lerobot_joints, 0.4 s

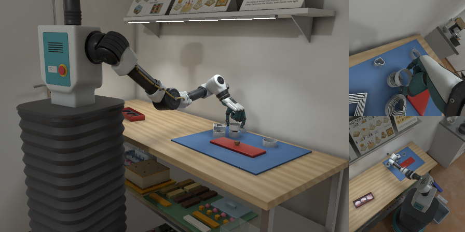R joints 42 16 55 -25 -89 76, 553 -480 72, -1 0 -100, 5 -100 0, 34, tips 15 13 124, 15 80 126, 7 44 66, -10 41 59, -22 41 53. Torso joints 403. Base. Camera -915 -1019 500, 83 50 -25, 52 -85 1
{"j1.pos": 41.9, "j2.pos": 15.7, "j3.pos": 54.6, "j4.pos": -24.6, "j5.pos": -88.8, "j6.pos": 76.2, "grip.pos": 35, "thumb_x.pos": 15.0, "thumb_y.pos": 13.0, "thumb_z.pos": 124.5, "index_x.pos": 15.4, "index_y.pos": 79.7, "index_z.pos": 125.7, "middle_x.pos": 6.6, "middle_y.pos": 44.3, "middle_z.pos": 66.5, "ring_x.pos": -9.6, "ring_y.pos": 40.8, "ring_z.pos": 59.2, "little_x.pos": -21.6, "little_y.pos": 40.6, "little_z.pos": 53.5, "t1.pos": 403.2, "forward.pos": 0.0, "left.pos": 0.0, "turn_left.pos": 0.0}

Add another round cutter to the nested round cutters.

{"j1.pos": 44.1, "j2.pos": 14.3, "j3.pos": 49.7, "j4.pos": -26.2, "j5.pos": -85.9, "j6.pos": 77.7, "grip.pos": 20, "thumb_x.pos": 15.1, "thumb_y.pos": 18.6, "thumb_z.pos": 123.9, "index_x.pos": 15.5, "index_y.pos": 74.1, "index_z.pos": 125.1, "middle_x.pos": 6.6, "middle_y.pos": 44.3, "middle_z.pos": 66.4, "ring_x.pos": -9.7, "ring_y.pos": 40.5, "ring_z.pos": 59.8, "little_x.pos": -21.2, "little_y.pos": 40.0, "little_z.pos": 54.0, "t1.pos": 403.1, "forward.pos": 0.0, "left.pos": 0.0, "turn_left.pos": 0.0}
